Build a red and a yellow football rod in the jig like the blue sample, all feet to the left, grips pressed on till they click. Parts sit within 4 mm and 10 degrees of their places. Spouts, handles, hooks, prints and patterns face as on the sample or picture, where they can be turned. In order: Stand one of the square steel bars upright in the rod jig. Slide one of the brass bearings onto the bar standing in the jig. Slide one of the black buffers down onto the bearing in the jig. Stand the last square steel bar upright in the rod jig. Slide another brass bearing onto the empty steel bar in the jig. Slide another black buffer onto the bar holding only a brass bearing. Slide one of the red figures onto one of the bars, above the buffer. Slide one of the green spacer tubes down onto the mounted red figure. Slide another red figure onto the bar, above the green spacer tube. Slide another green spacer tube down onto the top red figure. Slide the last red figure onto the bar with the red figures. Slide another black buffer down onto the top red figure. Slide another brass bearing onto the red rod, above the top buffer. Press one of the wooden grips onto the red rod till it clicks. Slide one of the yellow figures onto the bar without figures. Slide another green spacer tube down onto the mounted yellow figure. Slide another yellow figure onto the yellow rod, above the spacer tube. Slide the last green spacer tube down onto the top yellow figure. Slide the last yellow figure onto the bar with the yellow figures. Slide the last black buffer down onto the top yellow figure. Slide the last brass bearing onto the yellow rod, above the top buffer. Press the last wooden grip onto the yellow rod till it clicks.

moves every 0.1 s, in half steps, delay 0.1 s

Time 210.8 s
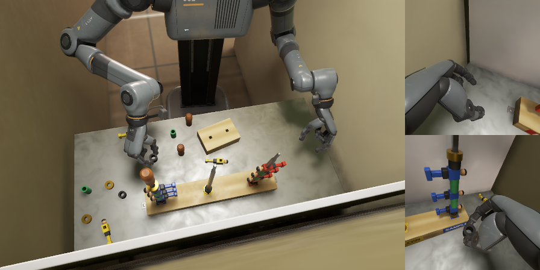C565 R470695317537592485447508416010t517526623i525561625m506545563r486543557e402669409 L607702334461582459417487555032t517487623i527420625m506456575r487460566e594689453

R593448503499490497500
R592446501499488497500
R591444498501488498500e555502416
R590442494501488498500e559494413
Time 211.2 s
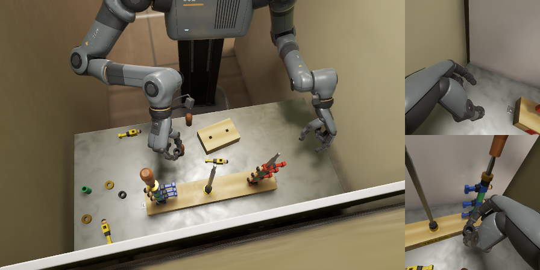C565 R490683318539591488454508412010t517526623i525561625m506545563r486543557e413673393 L607702334461582459417487555032t517487623i527420625m506456575r487460566e594689453

R588442488501486498500
R587440484501484498500
R586438481498482499500
R584438476498480499500
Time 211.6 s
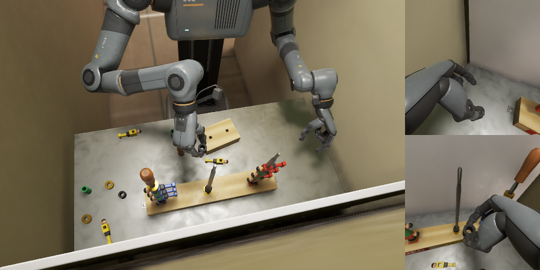C565 R510671316541591492463509408010t517526623i525561625m506545563r486543557e427671375 L607702334461582459417487555032t517487623i527420625m506456575r487460566e594690453

R583440474501478498500
R582438469501478498500
R581438467500476500500e561448446
R580438464498476499500e559444452
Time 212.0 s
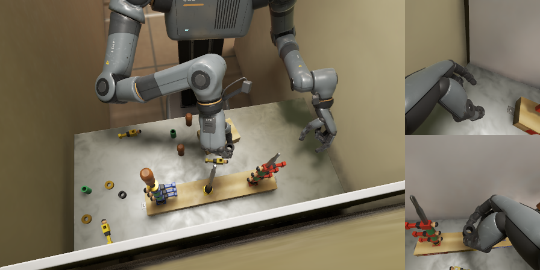C565 R528658311542591499478509403010t517526623i525561625m506545563r486543557e442664361 L607702334461582459417487555032t517487623i527420625m506456575r487460566e594690452

R576440463498476499500e559444458
R566452467499478497500
R552466475499482497500
R529482485498490499500
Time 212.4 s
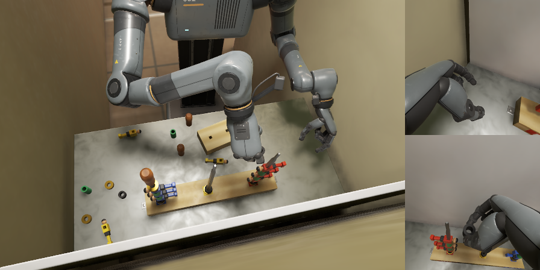C565 R544646304541591506496509400010t517526623i525561625m506545563r486543557e455652352 L607702334461582459417487555032t517487623i527420625m506456575r487460566e594690453

hold
hold
hold
hold
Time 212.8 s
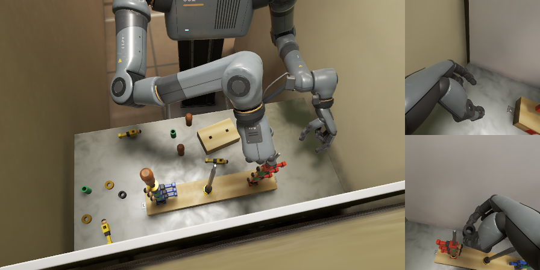C565 R548643303541591508500508400010t517526623i525561625m506545563r486543557e458649351 L607702334461582459417487555032t517487623i527420625m506456575r487460566e594690453

hold
R500502500
hold
hold
hold
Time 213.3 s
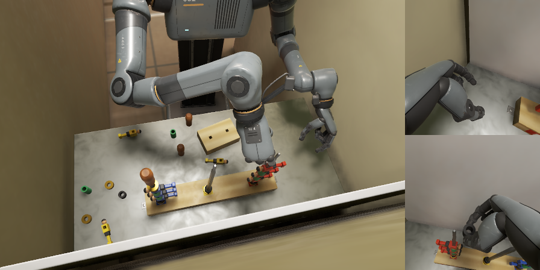C565 R548644303541591507500508400010t517526623i525561625m506545563r486543557e458650351 L607702334461582459417487555032t517487623i527420625m506456575r487460566e594690452

R526502504
R548502508
R544502508
R522504504
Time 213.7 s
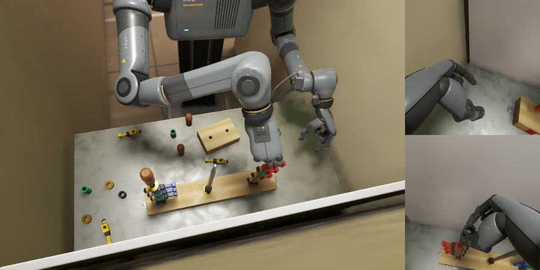C565 R554644304541591508500508400010t517526623i525561625m506545563r486543557e461649351 L607702334461582459417487555032t517487623i527420625m506456575r487460566e594690452

R506510500
R500518500
R497528501
R500540500
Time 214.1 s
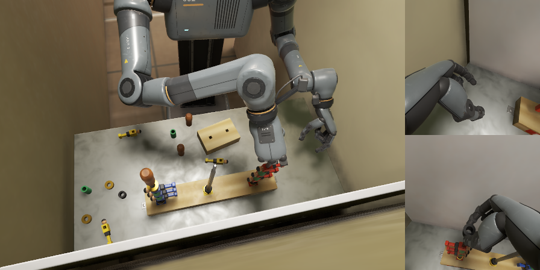C565 R556647304541591507500508400010t517526623i525561625m506545563r486543557e463649351 L607702334461582459417487555032t517487623i527420625m506456575r487460566e594690453

R500558500
R500574500
R498584499e480534518
R498582499e480530518
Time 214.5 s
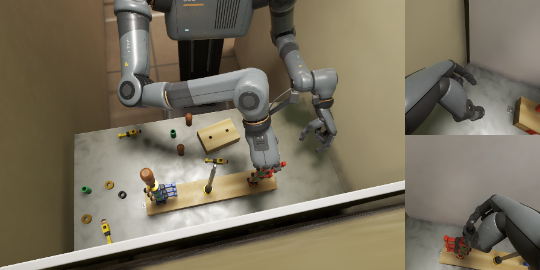C565 R556660304541591507500508400010t517526623i525561625m506545563r486543557e461655354 L607702334461582459417487555032t517487623i527420625m506456575r487460566e594690453

R500562500
R501538503
R501516503
R500504500
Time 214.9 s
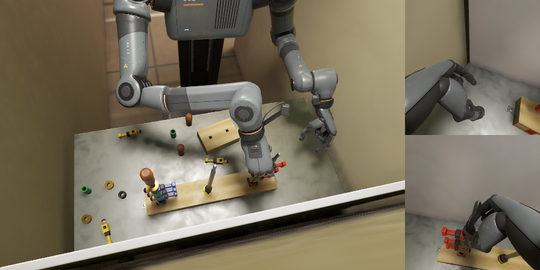C565 R556672304541591507500508400010t517526623i525561625m506545563r486543557e458661357 L607702334461582459417487555032t517487623i527420625m506456575r487460566e594689453

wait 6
R500498500
hold
hold
hold
R499502502t501508498i499492497
Rt499500500i500499500
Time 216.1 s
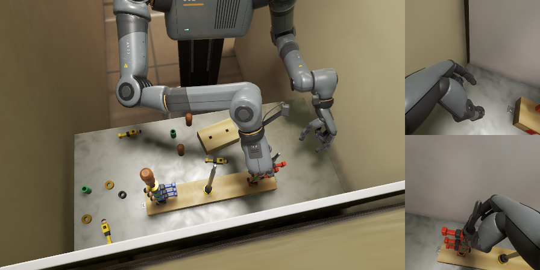C565 R556672304541591507500508400010t517526623i525561625m506545563r486543557e458661357 L607702334461582459417487555032t517487623i527420625m506456575r487460566e594689453

R500502500t500499500i500501500
Rt501499500i500502500
R500498500t501498500i500502500
R498496499t500498500i500503500
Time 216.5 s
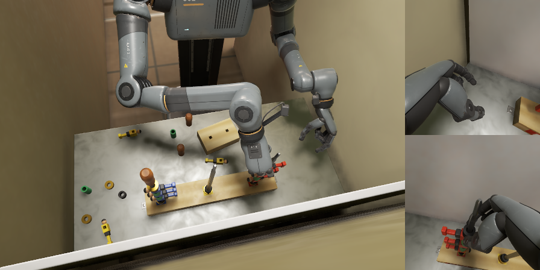C565 R556673304541591507500508400013t516524624i525563625m506545563r486543557e458661357 L607702334461582459417487555032t517487623i527420625m506456575r487460566e594689453

R488488498t500492500i501510500m500499504r500499504
R477484500t500488500i501515500m500499507r500499505
R455496511501508498500t500486500i501516500m500498508r500499505
R435512520501518496500t500492500m500500506r500499505
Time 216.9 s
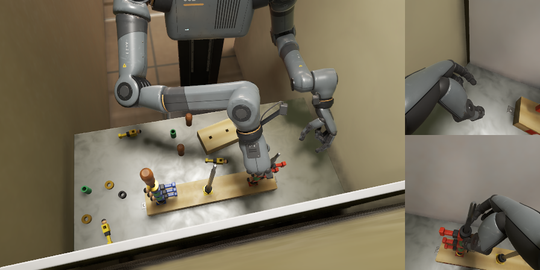C565 R554670304541591507500508400024t517518624i526572625m506544567r487542560e456661357 L607702334460582459417487555032t517487623i527420625m506456575r487460566e594689453

R418524529502522494500t500497500m500500505r500499504
R412532535501520496500m500501503r500499504e425538546
R409538538501520496500e422534554
R409540536500520496500e423532561
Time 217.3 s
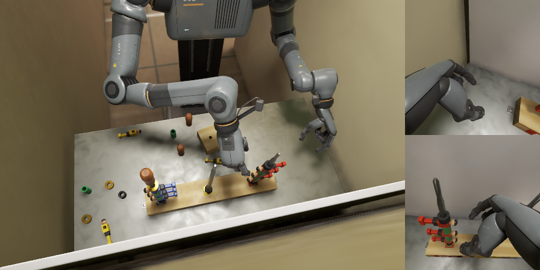C565 R538675309545589502486509401036t517510624i527582625m506543574r487541565e443668365 L607702334460582459417487555032t517487623i527420625m506456575r487460566e594689453

R409540532500520496500
R408542529500520494500
R408542523500520494500
R406544516501522492500
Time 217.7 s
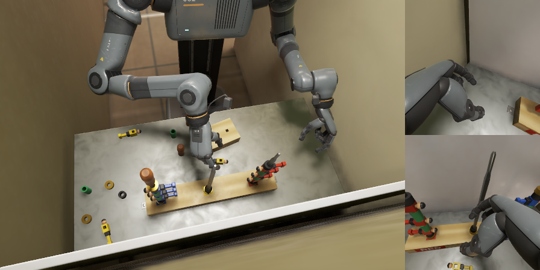C565 R518683315548587494472509405037t517510624i527582625m506544575r487541566e426675379 L607702334460582459417487555032t517487623i527420625m506456575r487460566e594690452

R406544505500522489500e436500585
R405542496498520489500
R407540486495518490500
R406542482495518490500
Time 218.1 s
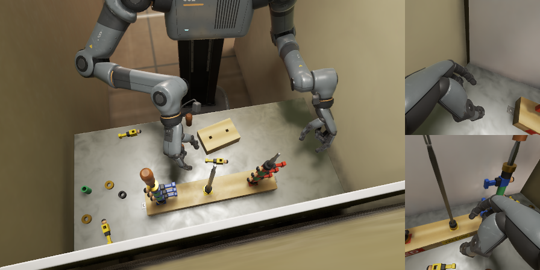C565 R498692316553583486458512410037t517510624i527582625m506544575r487541566e412675398 L607702334460582459417487555032t517487623i527420625m506456575r487460566e594689453

R407540480497516490500e463482565
R406538482497512492500e465478557
R406538483496510494500e471478553
R405540485498510495500e475478548
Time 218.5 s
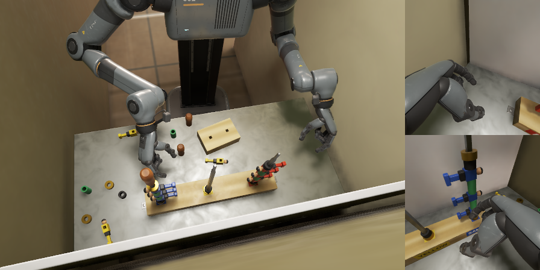C565 R478700312557579478449513415037t517510624i527582625m506544575r487541566e404672412 L607702334460582459417487555032t517487623i527420625m506456575r487460566e594689453

R404538487499508497500
R404538489499506497500
R405536492498506499500
R404538494500506500500
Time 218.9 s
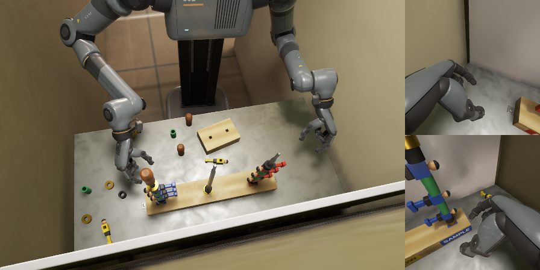C565 R457708308558577474445513417037t517510624i527582625m506544575r487541566e399667421 L607702334460582459417487555032t517487623i527420625m506456575r487460566e594689453

R404538494500506500500e483474517
R406538494500506500500e485476511
R405540496500506500500e486478508
R408540495
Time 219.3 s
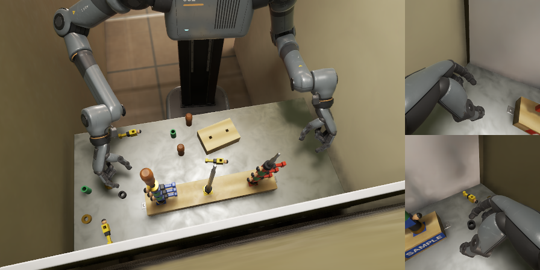C565 R437717307558577471442513420037t517510624i527582625m506544575r487541566e395662425 L607702334460582459417487555032t517487623i527420625m506456575r487460566e594690453

R422536496500506500500
R443530498
R470518499500504500500
R490506498
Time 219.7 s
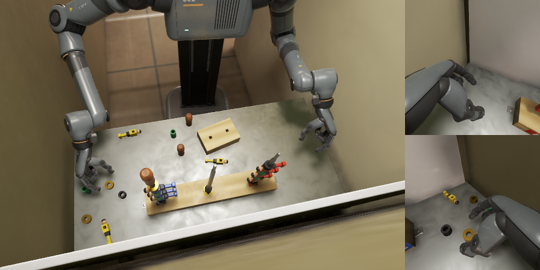C565 R420724306557576469439514422037t517510624i527582625m506544575r487541566e394659425 L607702334461582459417487555032t517487623i527420625m506456575r487460566e594690452

hold
hold
hold
hold
R508516495t500505500i500496500
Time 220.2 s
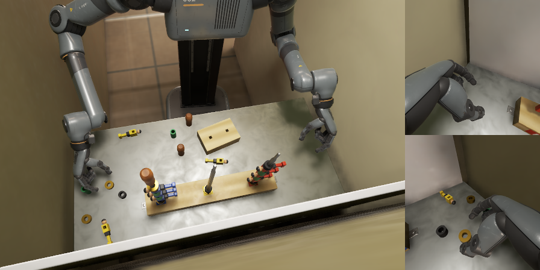C565 R419725305557576469439514422037t517510624i527582625m506544575r487541566e394659425 L607702334461582459417487555032t517487623i527420625m506456575r487460566e594690452

R516530491
R516534491i500496500
R511530493t500503500i499495500
R507524498t500503500i499494500
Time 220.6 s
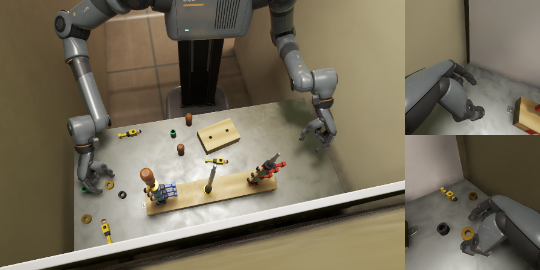C565 R421730304557576469439514422031t517514624i526579625m506544575r487541566e397664424 L607702334461582459417487555032t517487623i527420625m506456575r487460566e594690452

R502518501t500503500i499494500
R500512500t500504500i499493500
Rt500504500i499493500
R501506503500500500500t500504500i499493500
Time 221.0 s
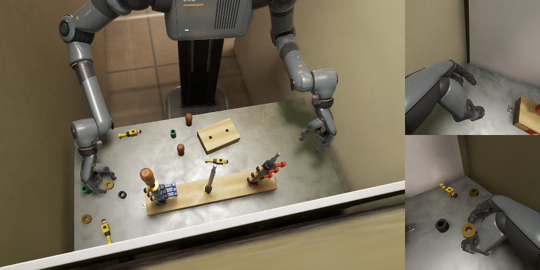C565 R422734303557576468439513422024t517517624i526572625m506544575r487541566e399667423 L607702334461582459417487555032t517487623i527420625m506456575r487460566e594690452

Rt500504500i499493500
Rt500505500i499493499
Rt500505500i499492499
R499504502t500503499i499494498
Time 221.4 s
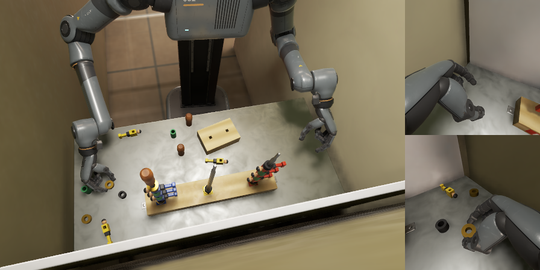C565 R422734303557576468439513422017t517522624i525566626m506544575r487541566e399667423 L607702334461582459417487555032t517487623i527420625m506456575r487460566e594690452

R499498502t501509498i499489497m500500498r500500498
R501490503t501516496i499484494m500500497r500500497
R500474500t501515497i499487496
R503462499t501509498i499492497m500500497r500500497
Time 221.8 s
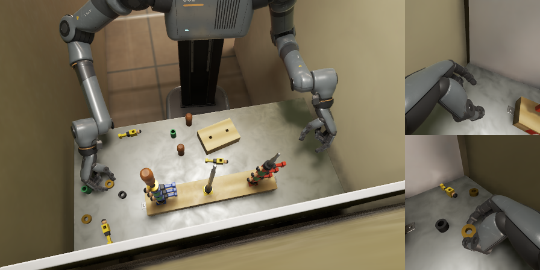C565 R422733303557576468439513422015t516522623i525563625m506544573r487541565e399667423 L607702334461582459417487555032t517487623i527420625m506456575r487460566e594690452

R520450497500498500500t503507499i500494498m500500497r500500497e484474498
R543444495502496501500t503509499i499492498m500500497
R567442493501498503500t503511498i499490497m500500497r500500497
R584440493t502512497i499488496m500500497
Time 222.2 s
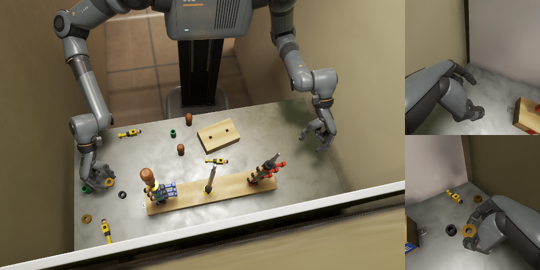C565 R426724303557576469440513421015t516522623i525564625m506544569r487541561e396662423 L607702334461582459417487555032t517487623i527420625m506456575r487460566e594690452

R594440495501498503500t502514497i499486495m500500497r500501497
R595442498t502515497i499485495m500500497e510514474
R594442499t503516497i499485495m500500497r500501498e509512469
R593442503500496500500m500501498r500501498
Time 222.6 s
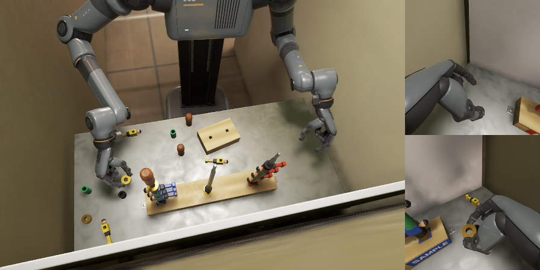C565 R445711303555578470440513421014t516523623i525563625m506544566r487541558e398666420 L607702334461582459417487555032t517487623i527420625m506456575r487460566e594690453

R591440507502492501500
R590440511502490501500
R589438514500490500500
R586436516500488500500e511502453
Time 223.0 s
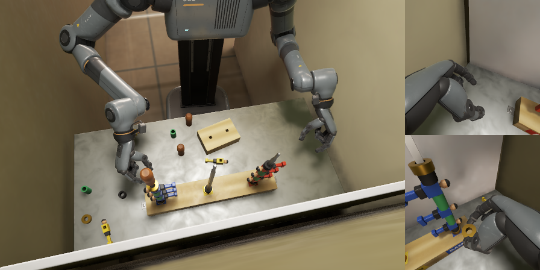C565 R465698304556578473443513419015t516523623i525563625m506545564r486542556e401668412 L607702334461582459417487555032t517487623i527420625m506456575r487460566e594690452

R585434517500486500500e512498447
R583434517500484500500e517498444
R583434519501482498500e522500442
R583434519501482498500e525498439
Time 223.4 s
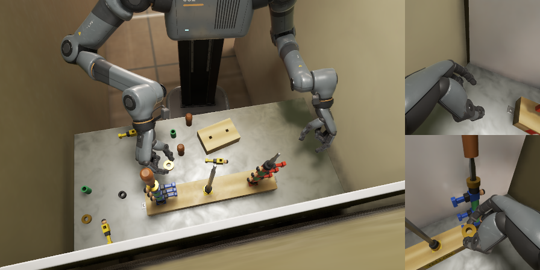C565 R484685308558578479451513414015t516523623i525563625m506545564r486542556e404669401 L607702334461582459417487555032t517487623i527420625m506456575r487460566e594690452

R583434517500480500500e532496433
R584432515498480499500e535492430
R585432513499478497500
R584434509501478498500
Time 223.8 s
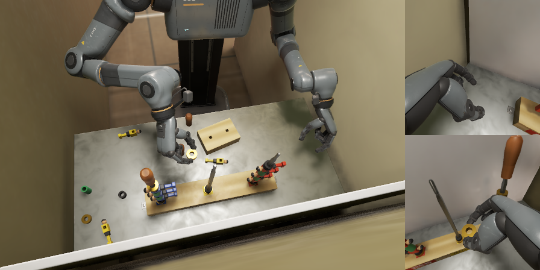C565 R502670313561578487464512408015t516523623i525563625m506545564r486542556e411668387 L607702334461582459417487555032t517487623i527420625m506456575r487460566e594689453

R585436502501476498500
R588438495501476498500
R590440483501476498500
R590446472499476497500
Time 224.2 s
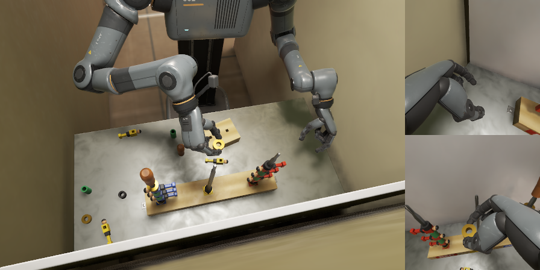C565 R520657314563578498480513403015t516523623i525563625m506545564r486542556e423664371 L607702334461582459417487555032t517487623i527420625m506456575r487460566e594689453

R590452461500476496500e566460439
R587460456501478496500
R575472460499484497500
R560486467499490497500
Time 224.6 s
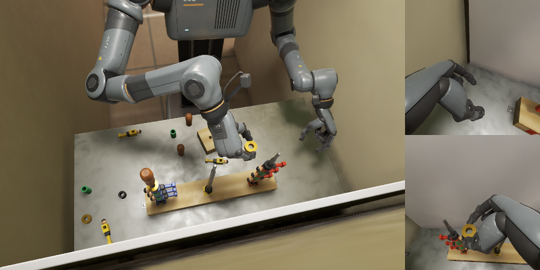C565 R540646307563577510498514401015t516523623i525563625m506545564r486542556e438656357 L607702334461582459417487555032t517487623i527420625m506456575r487460566e594689453

R531494480
R509498493498498499500
hold
hold
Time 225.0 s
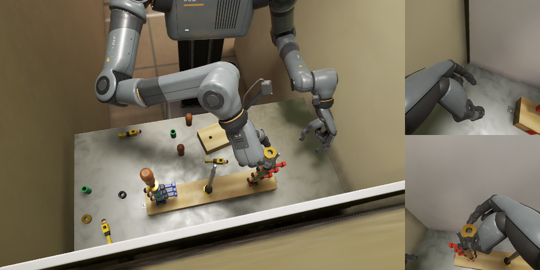C565 R548644303563576513504513401015t516523623i525563625m506545564r486542556e445653354 L607702334461582459417487555032t517487623i527420625m506456575r487460566e594689453

Rt504516496
hold
R498500499
R498502499
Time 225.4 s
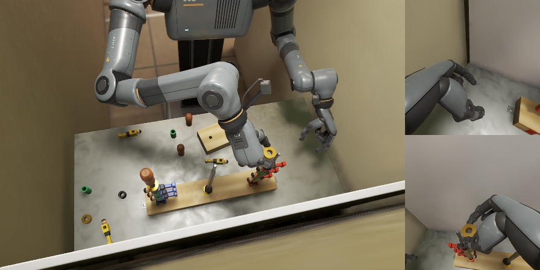C565 R548644303563576512504513401015t517523623i525563625m506545564r486542556e445653354 L607702334461582459417487555032t517487623i527420625m506456575r487460566e594689453

hold
hold
hold
R526500504
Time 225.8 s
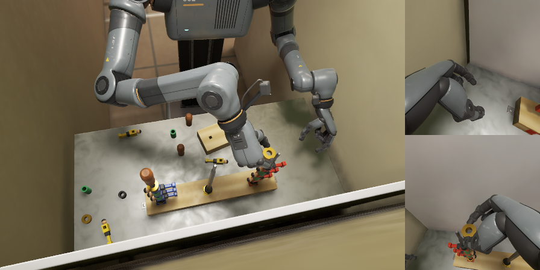C565 R548645303563576512504513401015t517523623i525563625m506545564r486542556e445653354 L607702334461582459417487555032t517487623i527420625m506456575r487460566e594689453

R547500507
R542502507
R522504504
R506510500
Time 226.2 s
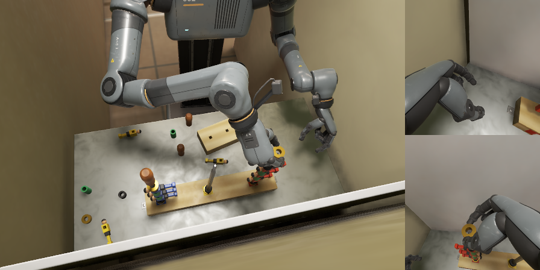C565 R555645304563576512504513401015t517523623i525563625m506545564r486542556e450652353 L607702334461582459417487555032t517487623i527420625m506456575r487460566e594689453

R498518499
R498528499
R500538500
R502556501
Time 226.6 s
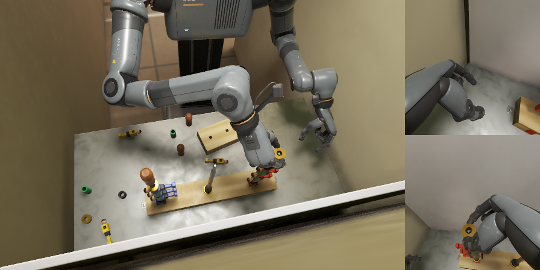C565 R556649304563576512504513401015t517523623i525563625m506545564r486542556e450654354 L607702334461582459417487555032t517487623i527420625m506456575r487460566e594689453

R499572502e484530520
R497566501
R498548499
R500536500t503511498i499489497
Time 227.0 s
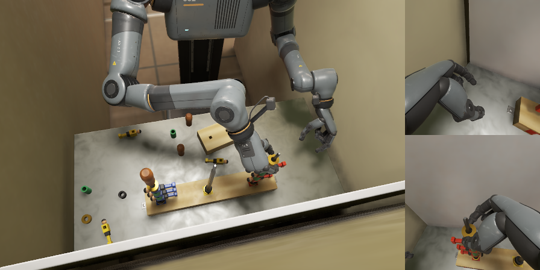C565 R556662304563576512504513401015t517523623i525563625m506545564r486542556e448660357 L607702334461582459417487555032t517487623i527420625m506456575r487460566e594689453

R502528501t502507499i499493498
R501516503i499492498
Rt502509498i499490497
Rt502512498i499489497
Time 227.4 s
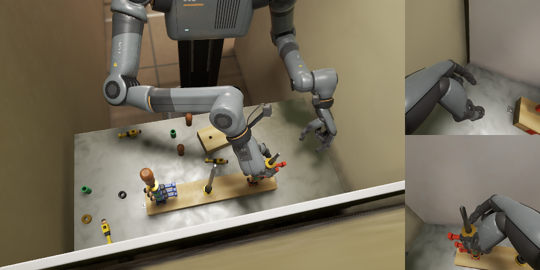C565 R556668304563576512503513401015t517522624i525564625m506545564r486542556e447663359 L607702334461582459417487555032t517487623i527420625m506456575r487460566e594689453

Rt502513497i499487496
Rt502515496i499486495
Rt502516496i498484494
hold
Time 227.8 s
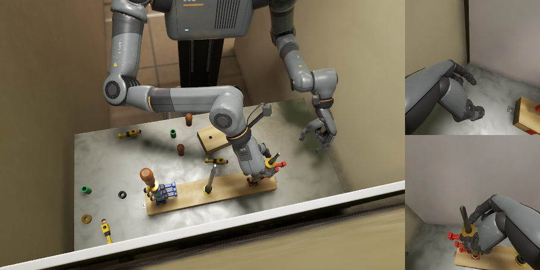C565 R556668304563576512503513401015t517523623i525563625m506545564r486542556e447663359 L607702334461582459417487555032t517487623i527420625m506456575r487460566e594689453

R500498500i499485495
hold
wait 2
Rt501508499i499492498
R500502500t500499500i500499500
